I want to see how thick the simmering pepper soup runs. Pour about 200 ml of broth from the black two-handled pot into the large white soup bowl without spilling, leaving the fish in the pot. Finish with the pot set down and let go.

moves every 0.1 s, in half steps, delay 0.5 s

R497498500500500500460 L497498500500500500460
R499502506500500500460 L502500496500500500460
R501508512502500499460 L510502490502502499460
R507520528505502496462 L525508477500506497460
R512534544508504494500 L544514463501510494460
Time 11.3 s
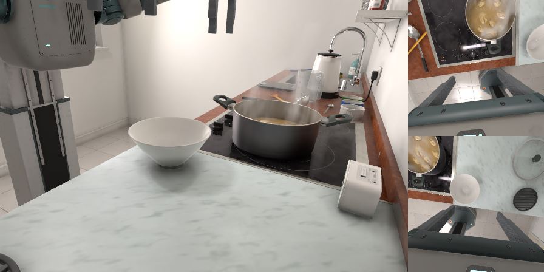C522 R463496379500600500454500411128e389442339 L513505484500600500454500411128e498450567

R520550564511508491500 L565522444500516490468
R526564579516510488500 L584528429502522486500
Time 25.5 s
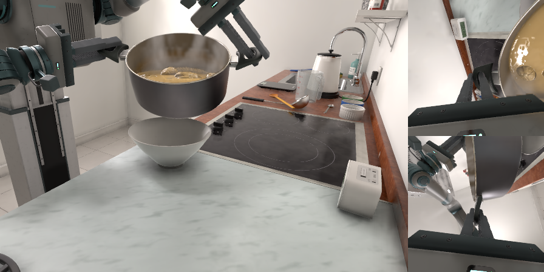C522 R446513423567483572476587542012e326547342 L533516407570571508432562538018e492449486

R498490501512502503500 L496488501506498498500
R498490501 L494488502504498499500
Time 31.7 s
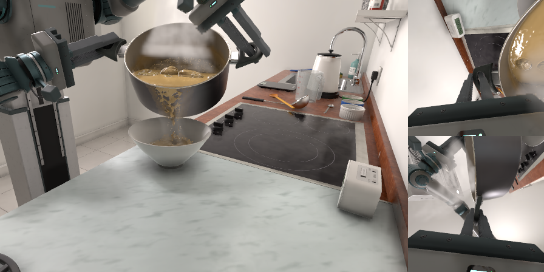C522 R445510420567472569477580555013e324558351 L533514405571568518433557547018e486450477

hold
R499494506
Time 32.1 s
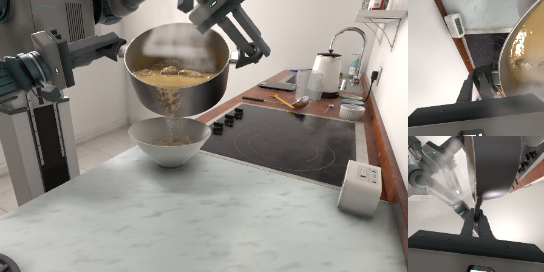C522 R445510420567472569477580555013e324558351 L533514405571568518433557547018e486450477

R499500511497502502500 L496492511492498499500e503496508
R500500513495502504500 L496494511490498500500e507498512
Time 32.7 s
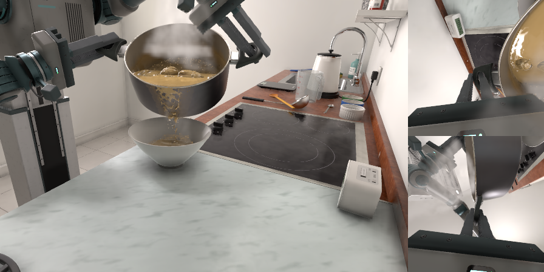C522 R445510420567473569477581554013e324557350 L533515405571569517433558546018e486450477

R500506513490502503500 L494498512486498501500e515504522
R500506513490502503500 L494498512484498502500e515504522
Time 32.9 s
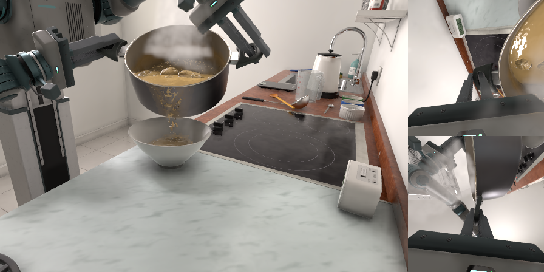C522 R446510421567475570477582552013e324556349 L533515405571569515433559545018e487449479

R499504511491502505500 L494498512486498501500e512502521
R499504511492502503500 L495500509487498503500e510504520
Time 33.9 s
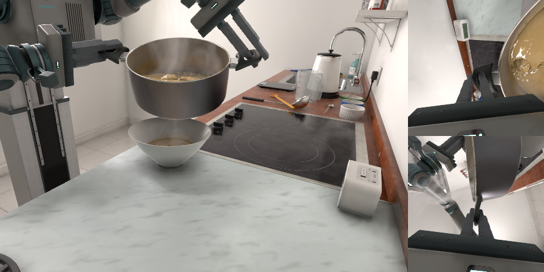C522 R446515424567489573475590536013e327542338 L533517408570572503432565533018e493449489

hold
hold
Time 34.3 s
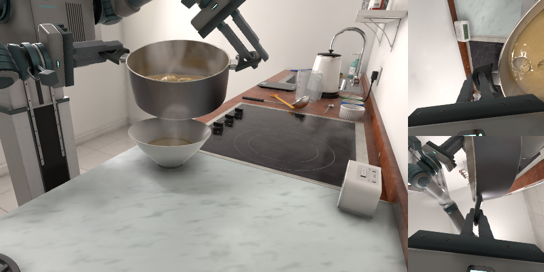C522 R446515425567491573475591534013e327540337 L533518408569572501431565532018e494450491

hold
hold
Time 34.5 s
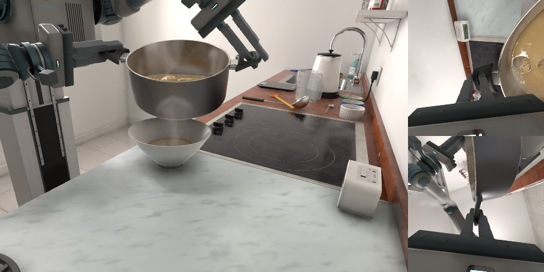C522 R446515424567491574475591534013e327540337 L533518408569572501431565532018e494450491

hold
hold
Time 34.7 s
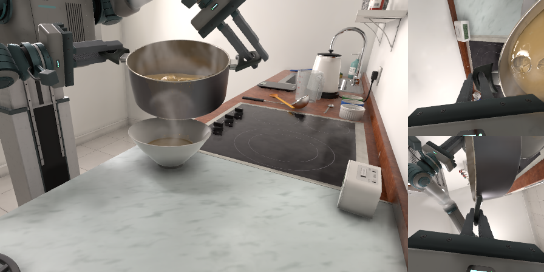C522 R446515424567491574475591534013e327540337 L533518408569572501431565532018e494450491

hold
hold
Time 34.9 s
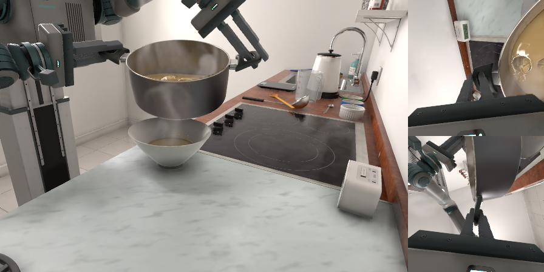C522 R446515424567491574475591534013e327540337 L533518408569572501431565532018e494450491

hold
hold
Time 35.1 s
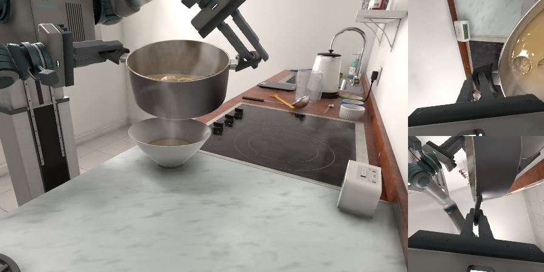C522 R446515424567491574475591534013e327540337 L533518408569572501431565532018e494450491

hold
hold
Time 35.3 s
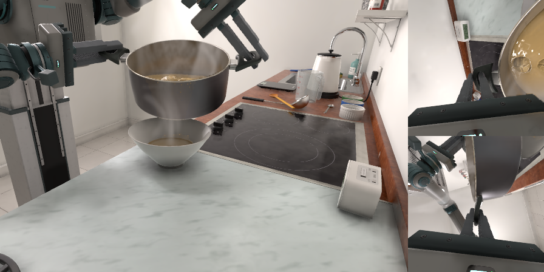C522 R446515424567491574475591534013e327540337 L533518408569572501431565532018e494450491

hold
hold
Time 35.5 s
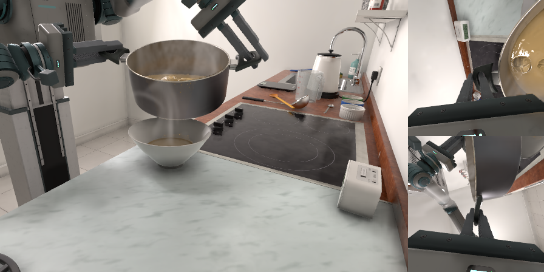C522 R446515424567491574475591534013e327540337 L533518408569572501431565532018e494450491

hold
hold
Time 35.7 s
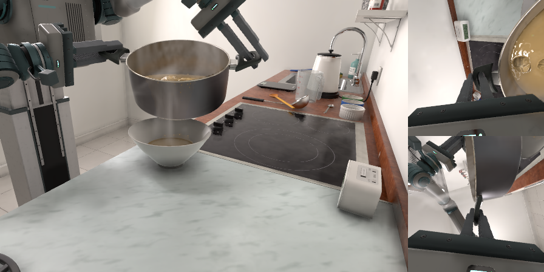C522 R446515424567491574475591534013e327540337 L533518408569572501431565532018e494450491

hold
hold
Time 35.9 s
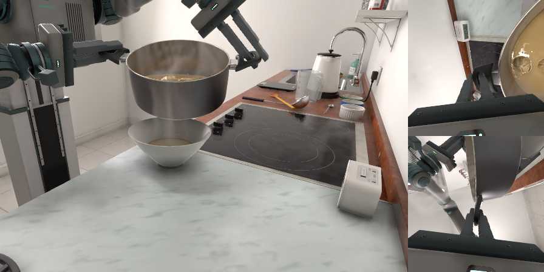C522 R446515424567491574475591534013e327540337 L533518408569572501431565532018e494450491

hold
hold
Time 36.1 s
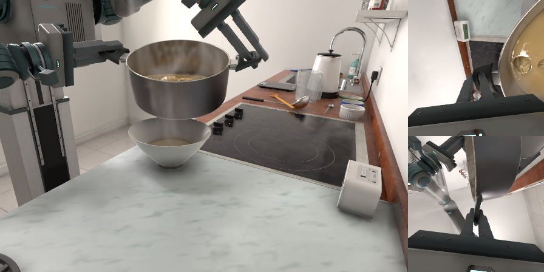C522 R446515424567491574475591534013e327540337 L533518408569572501431565532018e494450491

hold
hold
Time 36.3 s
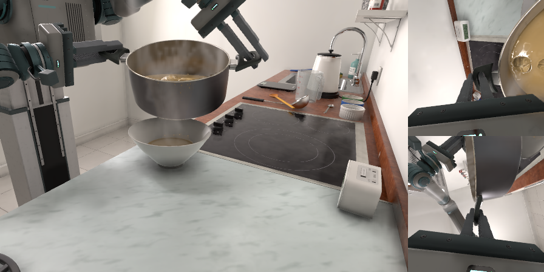C522 R446515424567491574475591534013e327540337 L533518408569572501431565532018e494450491

hold
hold
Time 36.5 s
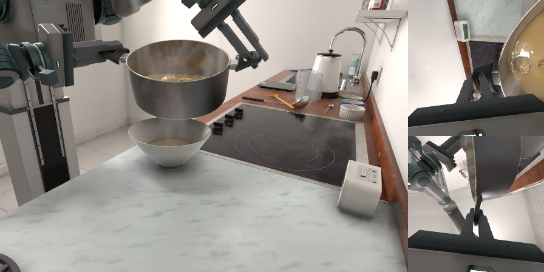C522 R446515424567491574475591534013e327540337 L533518408569572501431565532018e494450491

hold
hold
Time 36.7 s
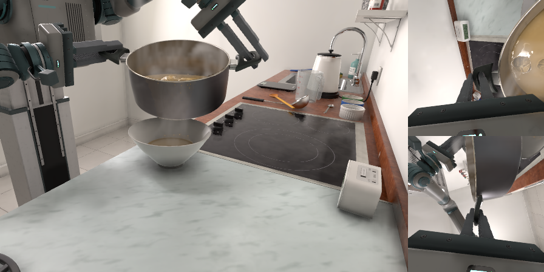C522 R446515424567491574475591534013e327540337 L533518408569572501431565532018e494450491

hold
hold
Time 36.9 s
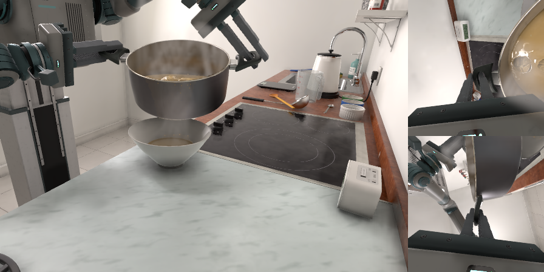C522 R446515424567491574475591534013e327540337 L533518408569572501431565532018e494450491

hold
hold
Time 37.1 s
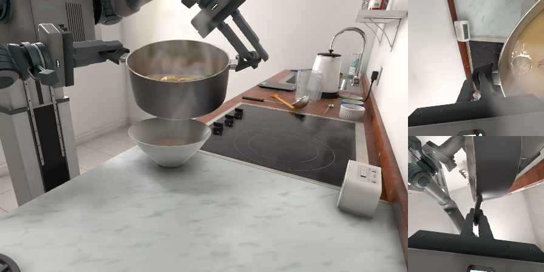C522 R446515424567491574475591534013e327540337 L533518408569572501431565532018e494450491

hold
hold
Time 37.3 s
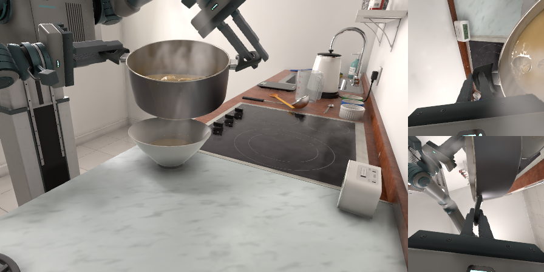C522 R446515424567491574475591534013e327540337 L533518408569572501431565532018e494450491

hold
hold
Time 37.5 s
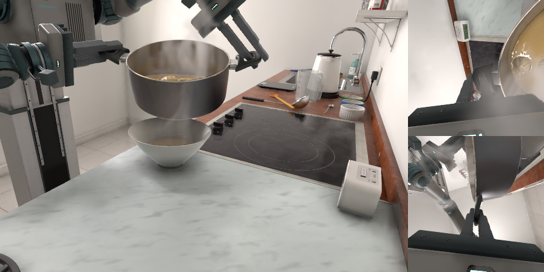C522 R446515424567491574475591534013e327540337 L533518408569572501431565532018e494450491

hold
hold
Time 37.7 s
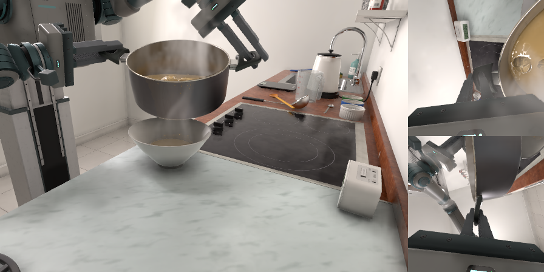C522 R446515424567491574475591534013e327540337 L533518408569572501431565532018e494450491

hold
hold
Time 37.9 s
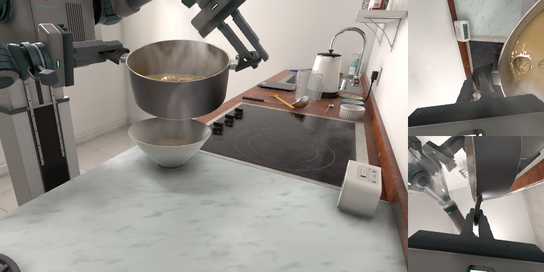C522 R446515424567491574475591534013e327540337 L533518408569572501431565532018e494450491

hold
hold
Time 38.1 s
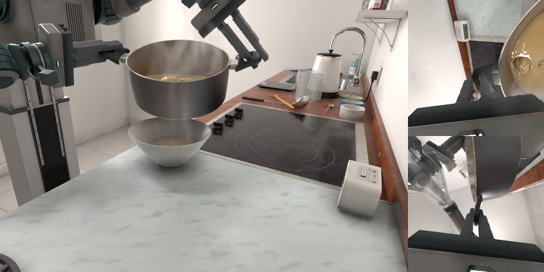C522 R446515424567491574475591534013e327540337 L533518408569572501431565532018e494450491

hold
hold
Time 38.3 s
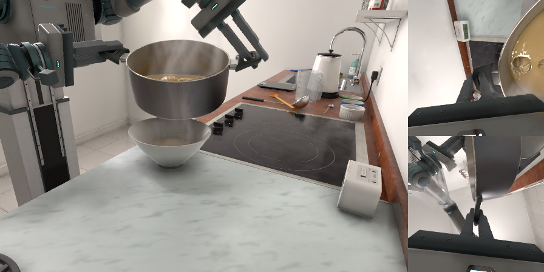C522 R446515424567491574475591534013e327540337 L533518408569572501431565532018e494450491

hold
hold
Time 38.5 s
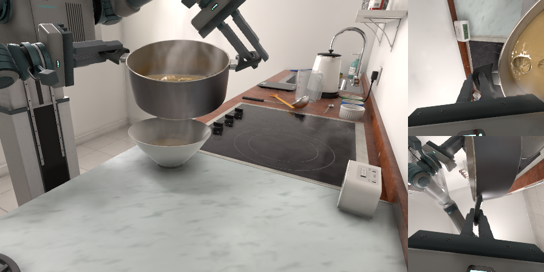C522 R446515424567491574475591534013e327540337 L533518408569572501431565532018e494450491

hold
hold
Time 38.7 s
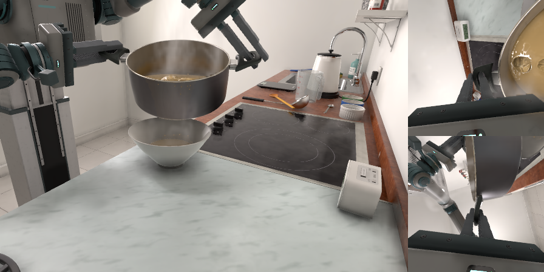C522 R446515424567491574475591534013e327540337 L533518408569572501431565532018e494450491

hold
hold
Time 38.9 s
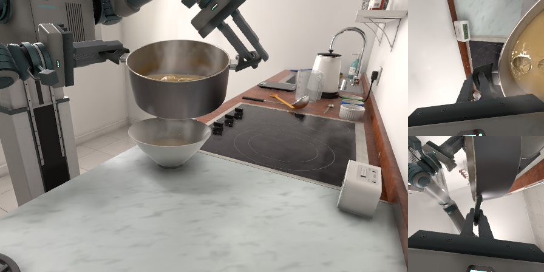C522 R446515424567491574475591534013e327540337 L533518408569572501431565532018e494450491

hold
hold
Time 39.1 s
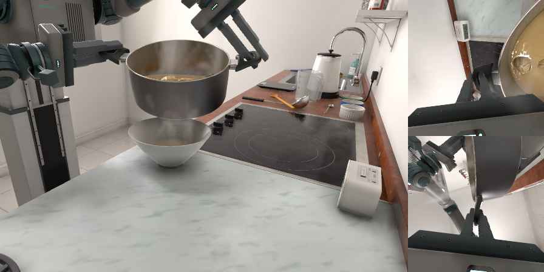C522 R446515424567491574475591534013e327540337 L533518408569572501431565532018e494450491

hold
hold
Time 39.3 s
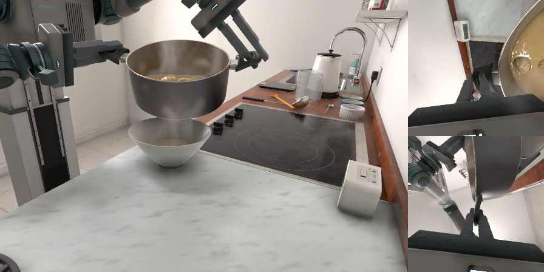C522 R446515424567491574475591534013e327540337 L533518408569572501431565532018e494450491

hold
hold
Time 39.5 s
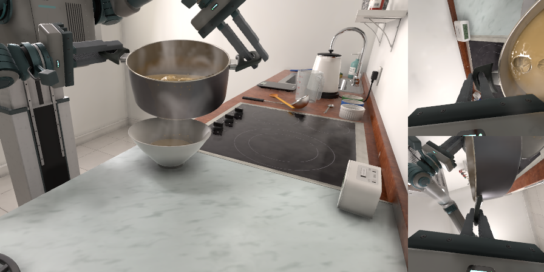C522 R446515424567491574475591534013e327540337 L533518408569572501431565532018e494450491

hold
hold
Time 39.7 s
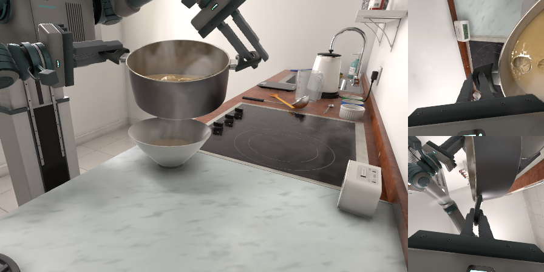C522 R446515424567491574475591534013e327540337 L533518408569572501431565532018e494450491

hold
R504496505 L499490506
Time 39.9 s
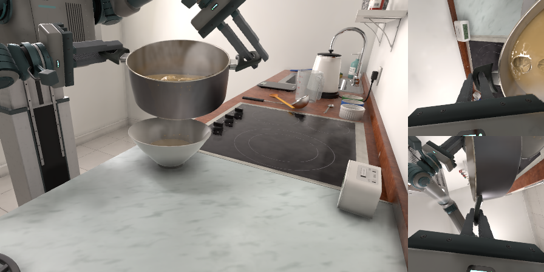C522 R446515424567491574475591534013e327540337 L533518408569572501431565532018e494450491

R508496507 L505490506
R520496510502502503500 L516490510497500500500
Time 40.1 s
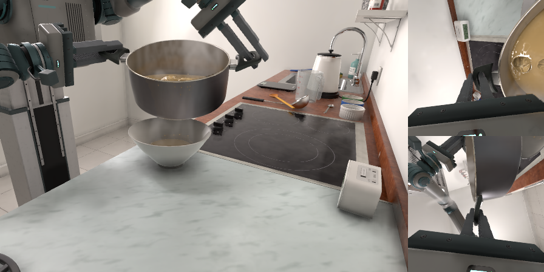C522 R446515424567491574475591534013e327540337 L533518408569572501431565532018e494450491

R531494514 L527492512496500501500
R546496520500504503500 L540492515494500502500
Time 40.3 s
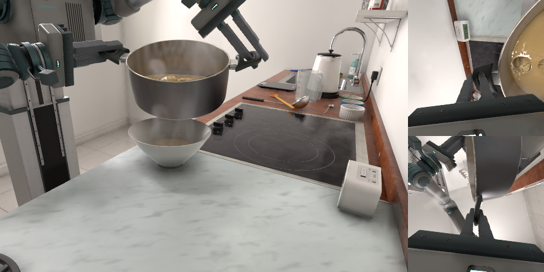C522 R446515424567491574475591534012e327540337 L533518408569572501431565532018e494450491

R557498524498506504500e578458469 L550492514491502502500e516512523
R558498525495506504500e584442464 L551492513490504500500e515512526
